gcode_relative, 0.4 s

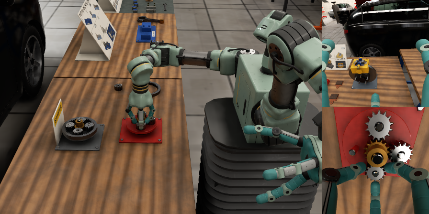R 465 -90 929, 0 0 -100, -89 46 0, 36, tips 0 -27 147, 23 13 146, -22 12 146. L 218 590 1301, 98 3 -19, 11 -89 44, 142, tips 0 82 147, 71 -41 147, -71 -41 147. Base. Camera 432 1140 1793, -3 -84 -54, -100 2 2

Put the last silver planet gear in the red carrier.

T1 G91 G1 X5.0 Y-40.4 Z51.0 A-2.2 B-5.0 C2.9 S37.5
T1 M100 (thumb) 0.0 -1.0 -0.3
T1 M100 (index) 1.3 0.4 1.2
T1 M100 (middle) -1.8 1.0 1.1
